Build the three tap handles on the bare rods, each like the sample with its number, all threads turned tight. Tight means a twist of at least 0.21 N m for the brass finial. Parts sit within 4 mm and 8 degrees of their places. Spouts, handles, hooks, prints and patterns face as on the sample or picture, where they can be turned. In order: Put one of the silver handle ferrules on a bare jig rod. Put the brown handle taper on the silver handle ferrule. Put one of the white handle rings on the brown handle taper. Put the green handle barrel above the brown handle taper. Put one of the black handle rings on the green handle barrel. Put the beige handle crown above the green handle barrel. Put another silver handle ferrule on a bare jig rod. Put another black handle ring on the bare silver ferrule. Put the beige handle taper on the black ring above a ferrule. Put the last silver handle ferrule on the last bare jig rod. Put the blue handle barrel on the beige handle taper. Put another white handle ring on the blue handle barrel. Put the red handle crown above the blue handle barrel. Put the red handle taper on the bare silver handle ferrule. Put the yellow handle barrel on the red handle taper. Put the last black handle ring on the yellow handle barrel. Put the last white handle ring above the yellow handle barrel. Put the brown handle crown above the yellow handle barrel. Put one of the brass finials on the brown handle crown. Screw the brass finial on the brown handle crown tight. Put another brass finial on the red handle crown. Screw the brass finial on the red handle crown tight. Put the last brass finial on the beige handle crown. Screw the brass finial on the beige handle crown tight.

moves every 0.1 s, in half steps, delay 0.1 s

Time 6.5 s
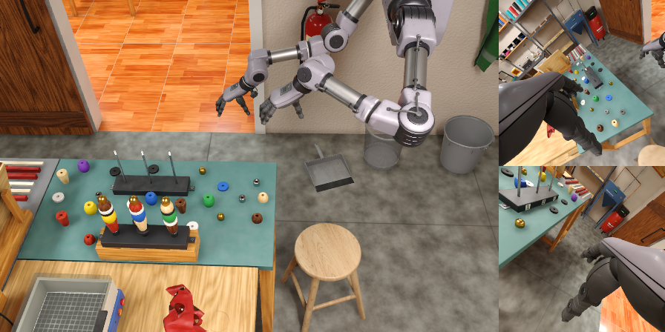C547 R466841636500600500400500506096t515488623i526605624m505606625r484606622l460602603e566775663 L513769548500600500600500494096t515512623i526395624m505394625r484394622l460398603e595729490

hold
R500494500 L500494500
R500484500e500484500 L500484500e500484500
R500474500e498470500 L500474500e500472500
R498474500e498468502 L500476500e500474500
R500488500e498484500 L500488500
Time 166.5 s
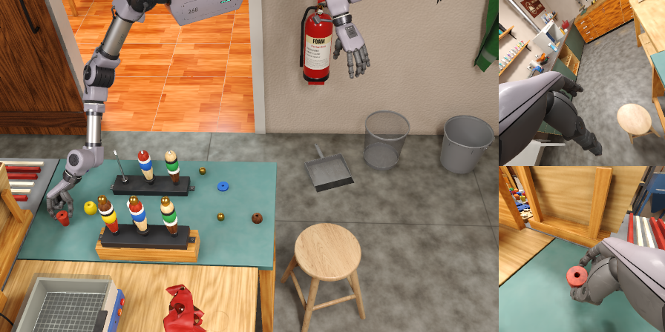C547 R312861524508586450400506493021t515521624i522570626m505543574r489540566l473538559e351772613 L568764604500600500455500589096t515512623i526395624m505394625r484394622l460398603e578724705

R502464500t502515497m500500497r500500497
R512440495500504500500m500500497r500500497l500500498
R531420490500508500500i499486496m500500497l500500498
R547412483500510498500m500500497r500500497l500500498
R557410483502510498500
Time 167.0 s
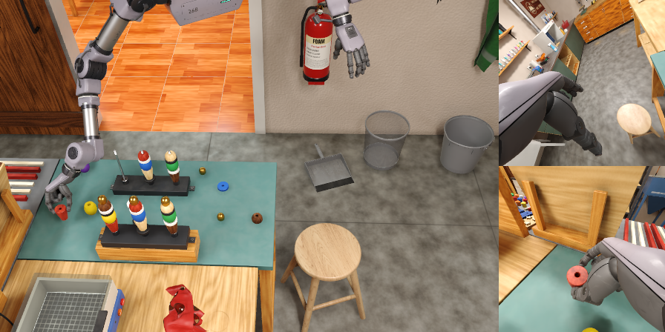C547 R315849523506586450400505496019t514522624i522569625m505544569r489540561l473538555e342765618 L568764604500600500455500589096t515512623i526395624m505394625r484394622l460398603e577724705

R563412482502512500500t503514497m500500497r500501497l500501498
R565414482500512500500
R569414488500512498500m500500497r500501498l500501498
R572418500500510498500
R577426515500506500500
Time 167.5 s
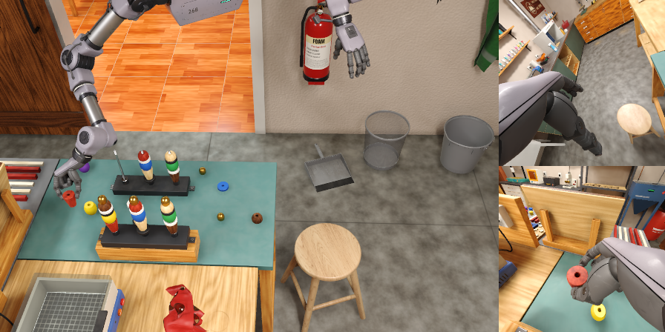C547 R332825519502586450400507507019t514522624i522569625m505544565r488541557l473539553e334757616 L568764604500600500455500589096t515512623i526395624m505394625r484394622l460398603e578724705

R580438531500504500500m500501499r500502499l500501499
R581452547
R582462563500498500500
R574474572500496498500
R571482580500496498500
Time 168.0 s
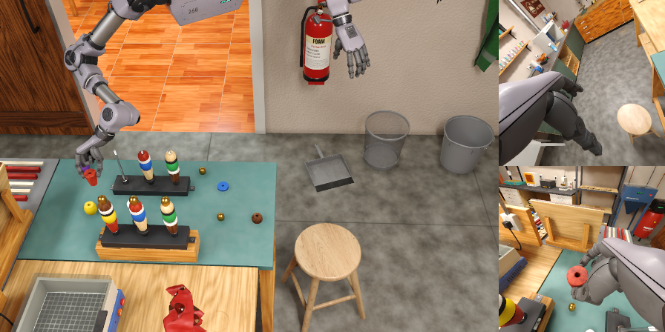C547 R354809530501586450401507510020t514522624i522569625m505544563r488543556l472540551e337761621 L568764604500600500455500589096t515512623i526395624m505394625r484394622l460398603e578724705

R563488588
R552494593
R536496600500504500500
R520500605500510498500
R502502600500514498500
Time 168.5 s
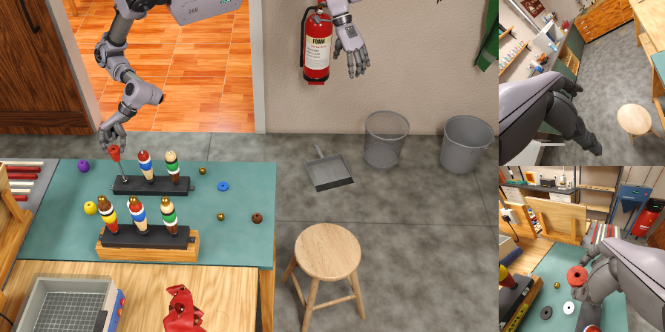C547 R369806554502586450401507509020t514522624i522569625m505544563r488543556l472540551e356772647 L568764604500600500455500589096t515512623i526395624m505394625r484394622l460398603e577724704

R485504585500516500500
R480504561500514500500
R482504539500510500500
R489504521500506500500
hold
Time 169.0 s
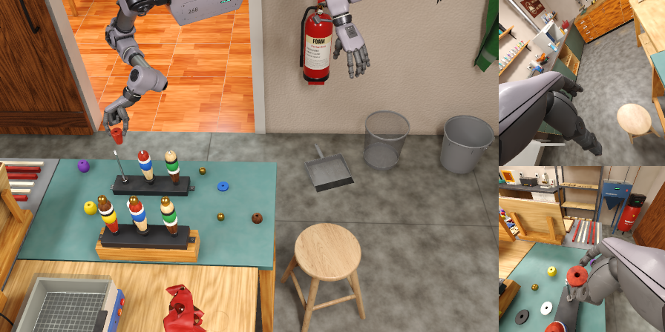C547 R366806574496586450403508521020t514522624i522569625m505544563r488543556l472540551e361766667 L568764604500600500455500589096t515512623i526395624m505394625r484394622l460398603e577724705

hold
hold
hold
Rt504514497
hold
hold
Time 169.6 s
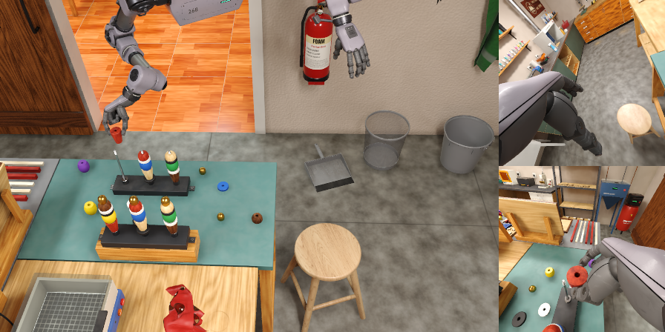C547 R365807575496586450403508522020t515522624i522569625m505544563r488543556l472540551e360766668 L568764604500600500455500589096t515512623i526395624m505394625r484394622l460398603e578724705

R495500486
R490500473
R486500465
R488502467500500498500
R490502475
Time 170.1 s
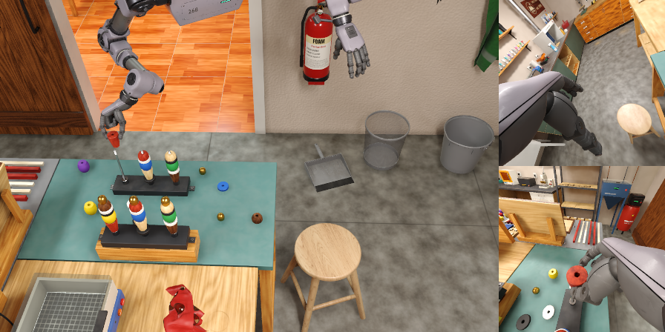C547 R363807570496586450403508522020t516522624i522569625m505544563r488543556l472540551e355766662 L568764604500600500455500589096t515512623i526395624m505394625r484394622l460398603e578724705

R493502482
R498504492
R500506496
R500510500
R500516500
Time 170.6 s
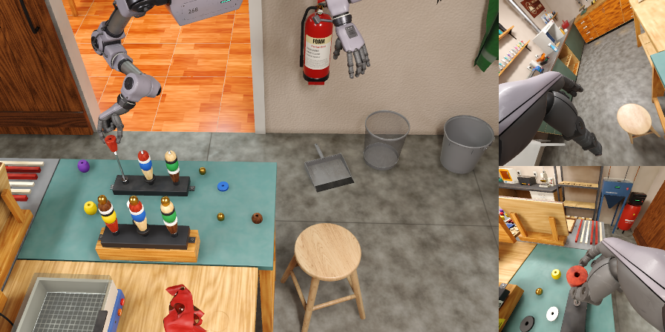C547 R362808566497586450403509522020t516522624i522569625m505544563r488543556l472540551e350765656 L568764604500600500455500589096t515512623i526395624m505394625r484394622l460398603e578724705

R500528502
R500542502t501514497
R500556500
R500570500
R500572500498500500500
